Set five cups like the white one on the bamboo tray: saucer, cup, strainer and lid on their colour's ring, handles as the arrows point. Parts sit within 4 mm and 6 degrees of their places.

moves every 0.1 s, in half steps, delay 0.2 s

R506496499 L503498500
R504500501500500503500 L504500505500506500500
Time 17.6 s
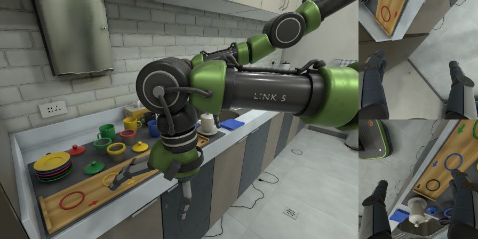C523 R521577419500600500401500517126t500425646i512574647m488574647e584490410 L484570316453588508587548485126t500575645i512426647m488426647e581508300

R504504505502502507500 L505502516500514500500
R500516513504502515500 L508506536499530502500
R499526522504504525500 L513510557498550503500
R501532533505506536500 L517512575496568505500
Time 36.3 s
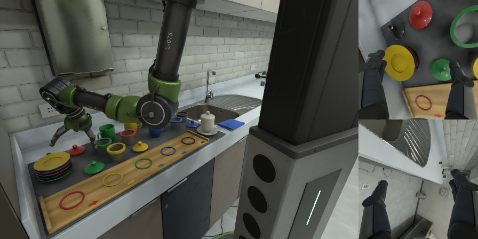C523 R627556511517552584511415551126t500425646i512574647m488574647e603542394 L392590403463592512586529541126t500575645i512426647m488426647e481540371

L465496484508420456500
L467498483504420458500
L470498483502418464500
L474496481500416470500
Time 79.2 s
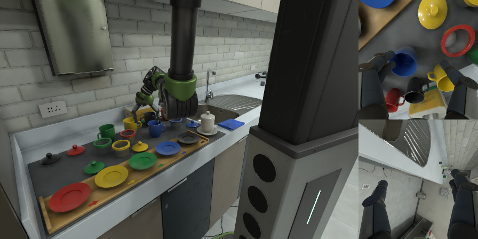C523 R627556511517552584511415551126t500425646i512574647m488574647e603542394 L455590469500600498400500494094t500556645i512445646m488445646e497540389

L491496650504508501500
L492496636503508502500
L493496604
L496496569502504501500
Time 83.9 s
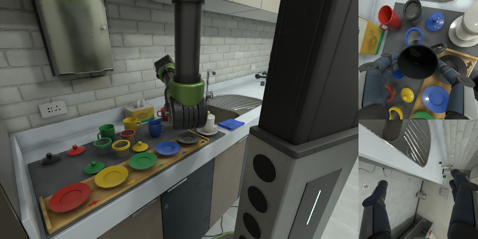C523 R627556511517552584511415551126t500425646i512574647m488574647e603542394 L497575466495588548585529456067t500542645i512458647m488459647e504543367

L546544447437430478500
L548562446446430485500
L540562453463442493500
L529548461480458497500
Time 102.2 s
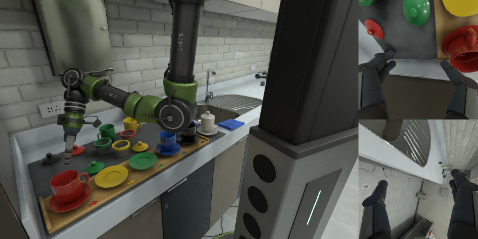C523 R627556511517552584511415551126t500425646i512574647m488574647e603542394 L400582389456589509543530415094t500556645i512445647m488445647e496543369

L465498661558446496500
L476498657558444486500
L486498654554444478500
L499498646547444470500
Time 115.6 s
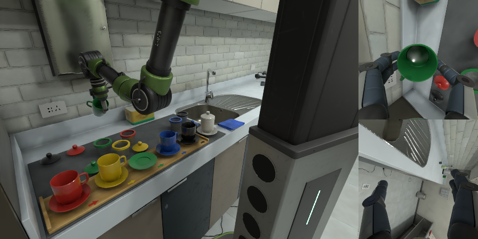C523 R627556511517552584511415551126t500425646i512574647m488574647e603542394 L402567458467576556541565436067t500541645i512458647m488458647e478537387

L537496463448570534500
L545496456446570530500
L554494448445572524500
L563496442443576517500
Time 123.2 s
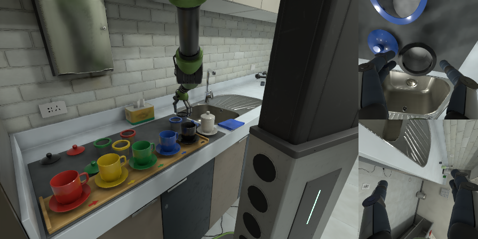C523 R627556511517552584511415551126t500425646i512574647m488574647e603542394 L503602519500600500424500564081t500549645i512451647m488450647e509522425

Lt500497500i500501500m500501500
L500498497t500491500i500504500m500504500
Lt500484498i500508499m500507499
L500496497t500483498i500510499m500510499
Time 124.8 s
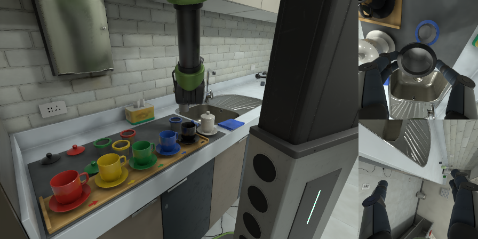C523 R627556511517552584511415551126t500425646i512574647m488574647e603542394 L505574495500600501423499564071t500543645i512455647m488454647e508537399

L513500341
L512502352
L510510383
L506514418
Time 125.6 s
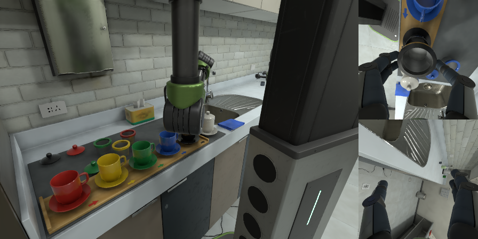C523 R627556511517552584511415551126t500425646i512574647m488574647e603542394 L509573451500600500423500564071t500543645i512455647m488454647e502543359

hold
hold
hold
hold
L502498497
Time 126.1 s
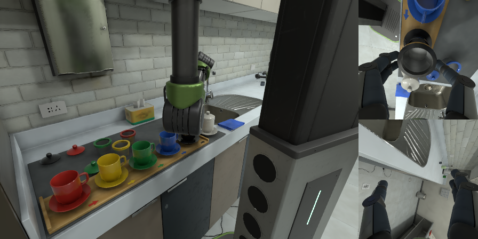C523 R627556511517552584511415551126t500425646i512574647m488574647e603542394 L509574451500600500423500564071t500543645i512455647m488454647e502543359

hold
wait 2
L498518499498500499500
L497540498497500500500
L497560498
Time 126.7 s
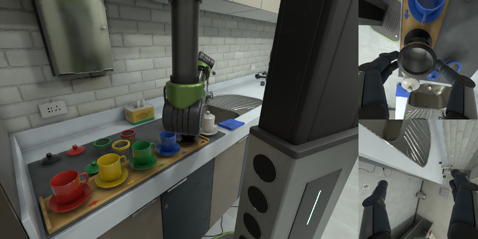C523 R627556511517552584511415551126t500425646i512574647m488574647e603542394 L510574451500600500423500564071t500543645i512455647m488454647e502543359

L498568499
L500564497
L500552497t500489499i500510499m500510499
L500532497t500496500i500503500m500503500
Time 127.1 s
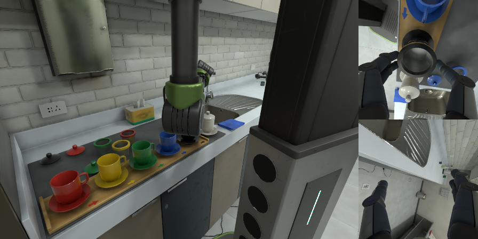C523 R627556511517552584511415551126t500425646i512574647m488574647e603542394 L509583451500600498423501564071t500543645i512455647m488454647e502543358

L500516497t500501500i500499500m500499500
L500506497t500502500i500498500m500498500
Lt500503500i500497500m500497500
L501498498t500504500i500496500m500496500
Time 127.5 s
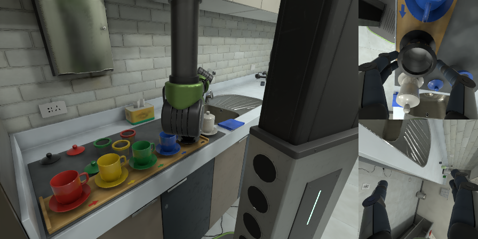C523 R627556511517552584511415551126t500425646i512574647m488574647e603542394 L509589450500600499423501564075t500545645i512453647m488453647e502543357

L501494498t500506500i500496500m500496500
L501486498t500511500i500492500m500492500
L498476499t500509500i500494500m500495500
L498464503498498499500
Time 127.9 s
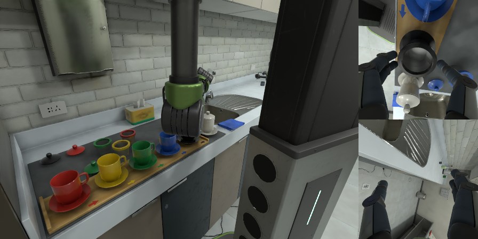C523 R627556511517552584511415551126t500425646i512574647m488574647e603542394 L509589451500600499423501564086t500551645i512448647m488448647e502543357

L494456511500496500500m500499500
L488462533500488500500
L477474558500478500500
L466488589500468500500
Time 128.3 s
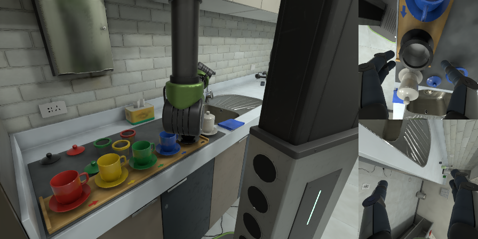C523 R627556511517552584511415551126t500425646i512574647m488574647e603542394 L509583452500600498423501563095t500557645i512444647m488445647e502543359

L457500612502460501500
L450518628502456501500
L448536631502454501500
L450554625502456501500
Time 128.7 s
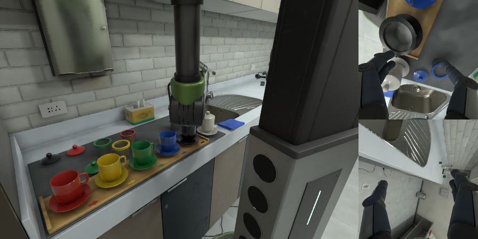C523 R627556511517552584511415551126t500425646i512574647m488574647e603542394 L502582470500600499411501545096t500557645i512444647m488444647e506542379

L456562609503460502500
L465556584503470502500
L476542557504480501500
L489524529503488500500
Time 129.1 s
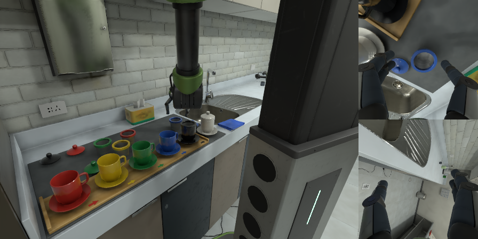C523 R627556511517552583511415551126t500425646i512574647m488574647e603542394 L494592490500600499403500522096t500557645i512444647m488444647e506537400

hold
L499502502
hold
hold
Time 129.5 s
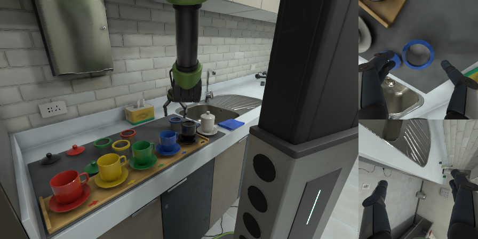C523 R627556511517552584511415551126t500425646i512574647m488574647e603542394 L492595494500600500401500517096t500557645i512444647m488444647e506535404

hold
L500516497
L500532497
L500540497
L500534497t500495500i500504500m500504500
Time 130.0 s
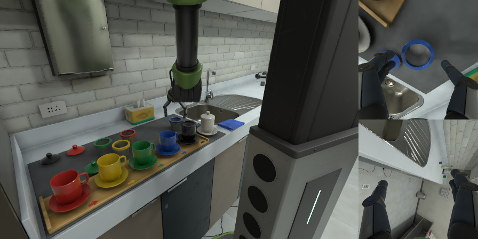C523 R627556511517552584511415551126t500425646i512574647m488574647e603542394 L492597494500600500401500517096t500557645i512444647m488444647e506535405

L500522497t500487500i500512500m500512500
Lt500487500
Lt500487500i500512500m500512500
Lt500499500i500506500m500506500
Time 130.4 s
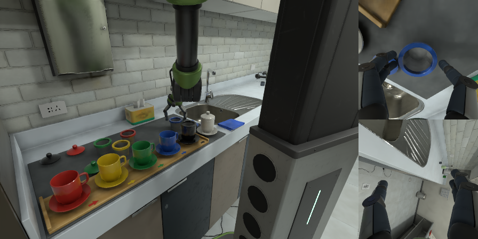C523 R627556511517552584511415551126t500425646i512574647m488574647e603542394 L492602494500600500401500517077t500547645i512453647m488453647e506535405

Lt500495500i500503500m500503500
Lt500489500i500507500m500507500
Lt500483498i500509499m500509499
Lt500485498i500510499m500510499
L500488497t500484498i500512499m500513499
L499474494i500514499
L497450478
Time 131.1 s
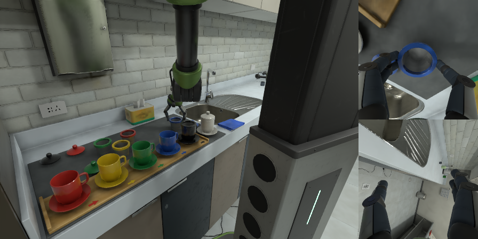C523 R627556511517552584511415551126t500425646i512574647m488574647e603542394 L492602494500600500401500517071t500543645i512455647m488454647e506535405

L495428454
L491410421
L487398396
L486398375
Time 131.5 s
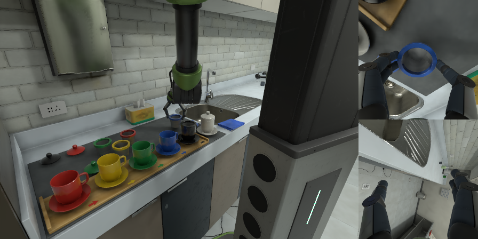C523 R627556511517552584511415551126t500425646i512574647m488574647e603542394 L492594490500600500402500517071t500543645i512455647m488455647e505538398

L484402364
L483418355
L481434351
L480456346
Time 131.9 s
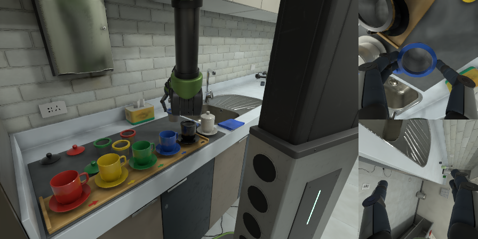C523 R627556511517552584511415551126t500425646i512574647m488574647e603542394 L490577469500600501402500517071t500543645i512455647m488455647e504542380

L480476346
L481496354
L485508369
L488518399
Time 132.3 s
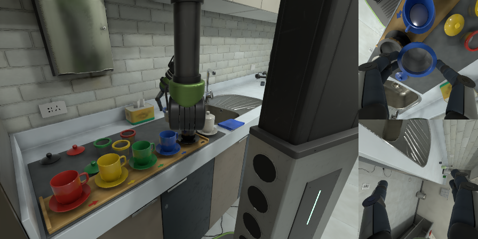C523 R627556511517552584511415551126t500425646i512574647m488574647e603542394 L487570444500600501402500517071t500543645i512455647m488455647e504543356

L492522430
L496518462
hold
hold
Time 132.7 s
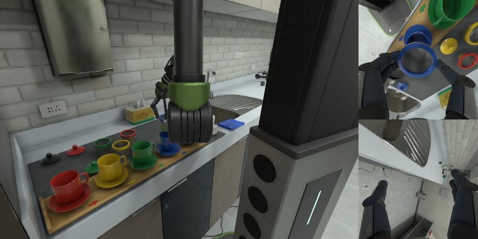C523 R627556511517552584511415551126t500425646i512574647m488574647e603542394 L485573428500600500401500517071t500543645i512455647m488455647e505540341

hold
hold
hold
L500518497
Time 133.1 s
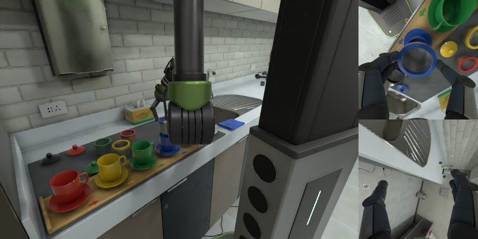C523 R627556511517552584511415551126t500425646i512574647m488574647e603542394 L485574427500600500401500517071t500543645i512455647m488455647e505540340

L498540496
L498560496
L500568497
L500562500
L501552498t500489499i500510499m500511499
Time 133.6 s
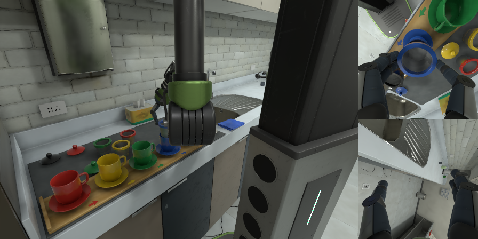C523 R627556511517552584511415551126t500425646i512574647m488574647e603542394 L484580426500600500401500517071t500543645i512455647m488455647e505539338

L501532498t500496500i500503500m500504500
L500518497t500501500i500499500m500499500
Lt500502500i500498500m500498500
Lt500503500i500497500m500497500
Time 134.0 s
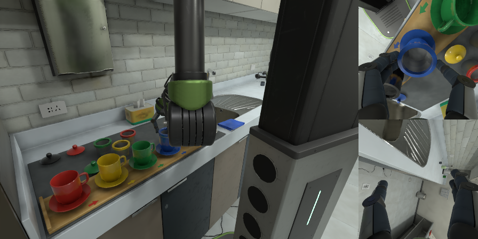C523 R627556511517552584511415551126t500425646i512574647m488574647e603542394 L485589427500600500401500517072t500544645i512454647m488454647e505539338

L501498498t500504500i500496500m500496500
L501494498t500506500i500496500m500496500
L501484498t500510500i500491500m500491500
L498474499i500494500m500494500
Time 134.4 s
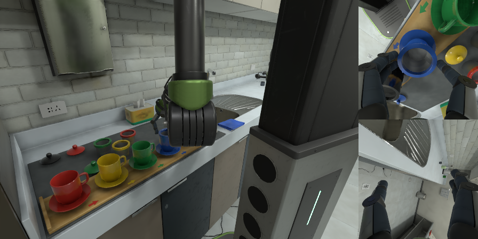C523 R627556511517552584511415551126t500425646i512574647m488574647e603542394 L485589426500600500401500517081t500549645i512450647m488450647e505539338

L491462498500496500500
L481454499500490500500
L454462495500476500500
L422476494500460500500
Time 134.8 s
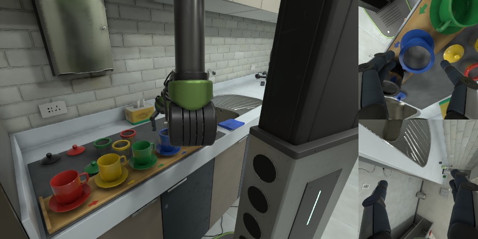C523 R627556511517552584511415551126t500425646i512574647m488574647e603542394 L483584426500600500401500515095t500557645i512445647m488444647e506539338

L386490493500440500500
L362500492499428502500
L346514490499420502500
L341532489499418502500
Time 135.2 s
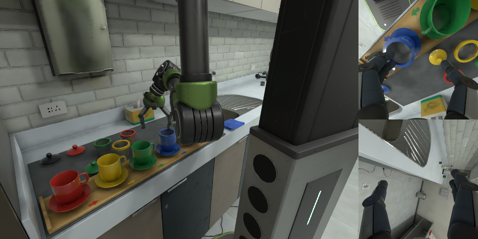C523 R627556511517552584511415551126t500425646i512574647m488574647e603542394 L467581425501600500401501486095t500557645i512445647m488444647e510541347

L348554490499420502500
L363568490500428503500
L393564490500444503500
L426548492500462503500
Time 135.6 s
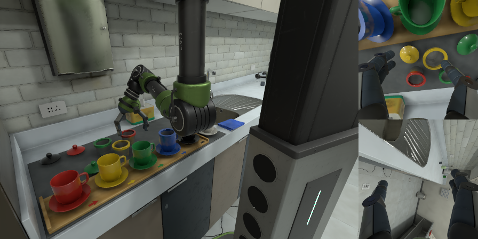C523 R627556511517552584511415551126t500425646i512574647m488574647e603542394 L442588424501600500418501443095t500557645i512445647m488444647e505543364

L460528493499478502500
hold
hold
hold
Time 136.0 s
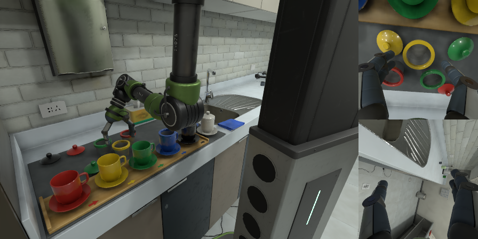C523 R627556511517552584511415551126t500425646i512574647m488574647e603542394 L432595423501600500429500430095t500557645i512445647m488444647e501543370

hold
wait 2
L500498500
L502498501
hold
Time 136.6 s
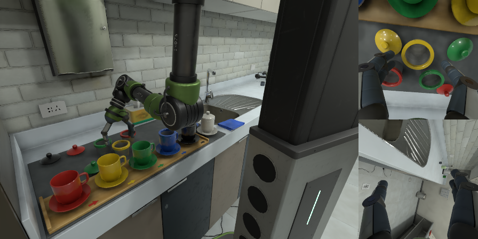C523 R627556511517552584511415551126t500425646i512574647m488574647e603542394 L432595423500600500429500430095t500557645i512445647m488444647e500543370

hold
hold
L500516497
L500532497
L501540496
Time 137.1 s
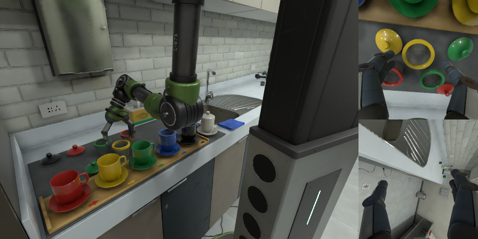C523 R627556511517552584511415551126t500425646i512574647m488574647e603542394 L432595423500600500429500430095t500557645i512445647m488444647e500543370

L502536497t500495500i500504500m500504500
L501524498t500487500i500512500m500512500
L501512498t500487500i500512500m500512500
Lt500487500i500512500m500512500
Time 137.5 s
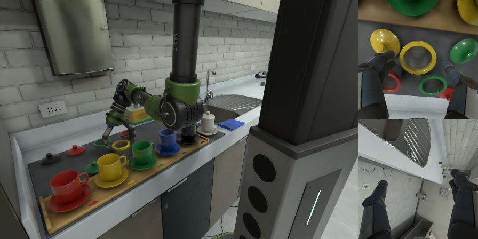C523 R627556511517552584511415551126t500425646i512574647m488574647e603542394 L432601423500600500429500430091t500554645i512446647m488446647e500543370

Lt500499500i500501500m500501500
Lt500495500i500503500m500503500
Lt500489500i500508500m500507500
Lt500484499i500511500m500511500
L501498498i500511499
L501488498t500485498i500514499m500513499
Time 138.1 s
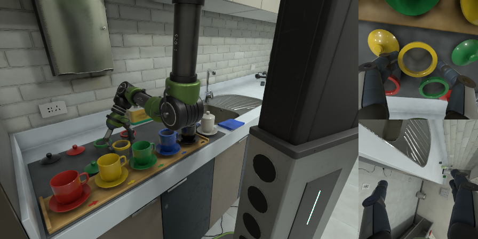C523 R627556511517552584511415551126t500425646i512574647m488574647e603542394 L432602423500600500429500430072t500544645i512455647m488455647e500543370

L500476497t500485498
L500450493
L501428481
L504406458
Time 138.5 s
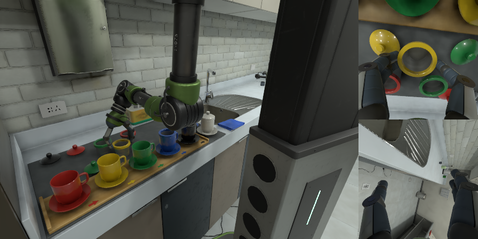C523 R627556511517552584511415551126t500425646i512574647m488574647e603542394 L432599423500600500429500430071t500543645i512455647m488455647e501543370

L507396433
L509392404
L510398386
L511416371
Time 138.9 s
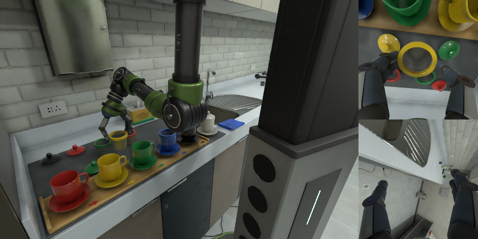C523 R627556511517552584511415551126t500425646i512574647m488574647e603542394 L433582414500600500429500430071t500543645i512455647m488455647e504543365

L512438367
L512468372
L511492384
L508512412499500502500
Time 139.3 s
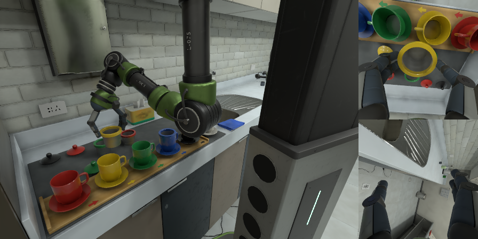C523 R627556511517552584511415551126t500425646i512574647m488574647e603542394 L434570392500600501429501430071t500544645i512455647m488455647e515542359

L505522439
L503520465
hold
hold
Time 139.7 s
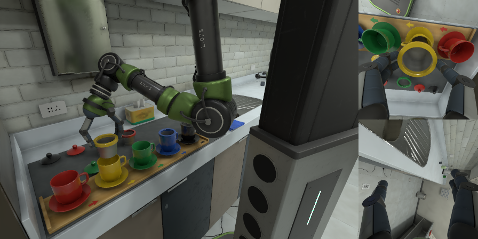C523 R627556511517552584511415551126t500425646i512574647m488574647e603542394 L436573380500600501429500430071t500544645i512455647m488455647e523541357

hold
hold
L498518499
L497538498
L497558498
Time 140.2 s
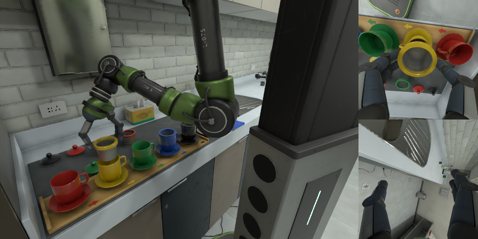C523 R627556511517552584511415551126t500425646i512574647m488574647e603542394 L436574379500600500429500430071t500543645i512455647m488455647e524541357

L500568497
L501562498500500500500
L501552498t500489499i500510499m500509499
L501532498t500496500i500504500m500503500
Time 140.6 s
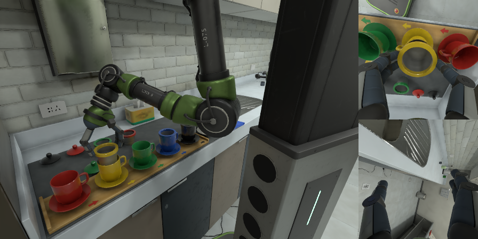C523 R627556511517552584511415551126t500425646i512574647m488574647e603542394 L435582379500600500429500430071t500543645i512455647m488455647e525540356

L501518498t500501500i500499500m500499500
Lt500502500i500498500m500498500
Lt500503500i500497500m500497500
L498498499t500504500i500496500m500496500
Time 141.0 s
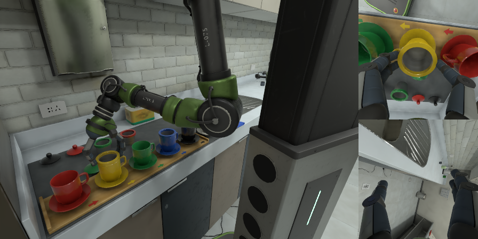C523 R627556511517552584511415551126t500425646i512574647m488574647e603542394 L435589379500600500429500430074t500545645i512454647m488454647e526540356

L498494499t500506500i500496500m500496500
L500486500t500510500i500491500m500491500
L499476502i500494500m500494500
L493462517
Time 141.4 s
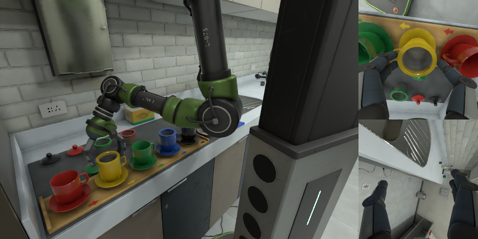C523 R627556511517552584511415551126t500425646i512574647m488574647e603542394 L435589379500600500429500430084t500550645i512449647m488450647e526540356

L481454536
L466462567m500499500
L451476593
L439490616
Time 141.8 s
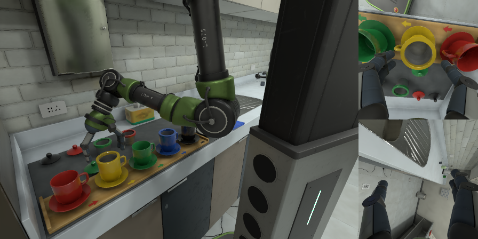C523 R627556511517552584511415551126t500425646i512574647m488574647e603542394 L434583382500600500429500430095t500557645i512445647m488445647e523541357

L432500629
L428516634
L431534633
L436554624
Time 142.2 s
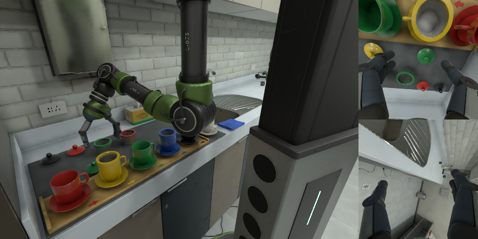C523 R627556511517552584511415551126t500425646i512574647m488574647e603542394 L423581402500600500429500430095t500557645i512445647m488444647e502543368

L442566612
L457560585
L470544557
L485524531
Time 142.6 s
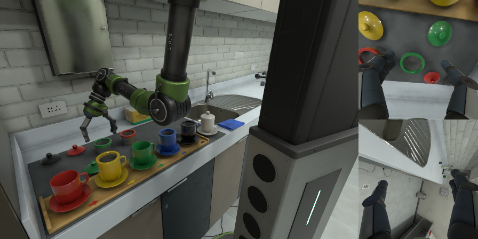C523 R627556511517552584511415551126t500425646i512574647m488574647e603542394 L412590423500600499429500430095t500557645i512445647m488444647e488541380

hold
hold
hold
hold
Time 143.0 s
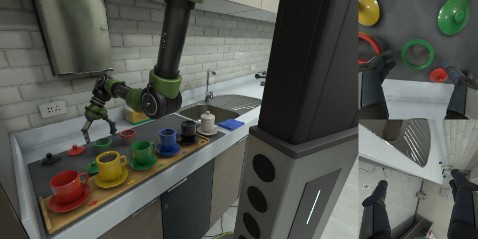C523 R627556511517552584511415551126t500425646i512574647m488574647e603542394 L409595429500600500429500430095t500557645i512445647m488444647e485540383

hold
L501516498
L502532497
L502540497
